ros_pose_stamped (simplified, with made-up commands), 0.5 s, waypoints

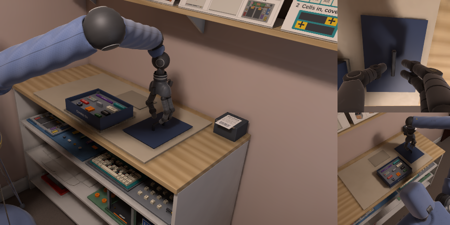R 781 -403 83, 0 -5 -100, 20 -98 4, 36, tips 0 -30 177, 15 29 178, -15 29 178. Base. Camera 12 -1432 782, 55 69 -47, 80 -59 7
pose: {position: {x: 0.7812, y: -0.4028, z: 0.0827}, orientation: {x: 0.994, y: 0.103, z: -0.001, w: 0.023}}
gripper: {position: 0.0364}
thumb: {thumb_x: 0.0000, thumb_y: -0.0300, thumb_z: 0.1767}
index: {index_x: 0.0152, index_y: 0.0288, index_z: 0.1782}
middle: {middle_x: -0.0152, middle_y: 0.0289, middle_z: 0.1780}
base: {forward: 0.0000, left: 0.0000, turn_left: 0.000}

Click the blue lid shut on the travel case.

pose: {position: {x: 0.7826, y: -0.4036, z: 0.0635}, orientation: {x: 0.994, y: 0.107, z: 0.002, w: 0.025}}
gripper: {position: 0.0179}
thumb: {thumb_x: 0.0000, thumb_y: -0.0201, thumb_z: 0.1766}
index: {index_x: 0.0152, index_y: 0.0191, index_z: 0.1782}
middle: {middle_x: -0.0152, middle_y: 0.0194, middle_z: 0.1780}
